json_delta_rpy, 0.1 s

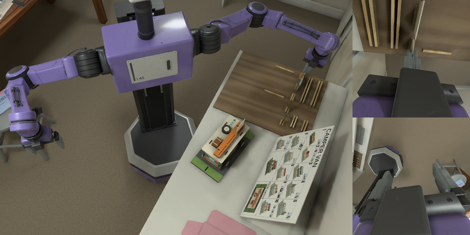R 329 -460 231, 0 0 -100, 0 -100 0, 94. L 138 745 73, -8 -9 -99, -66 -74 12, 0. Base. Camera 918 -74 1298, -48 10 -87, 24 97 -3

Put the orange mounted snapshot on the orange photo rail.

{"left": {"position": {"x": 2.4, "y": -0.7, "z": 13.5}}}
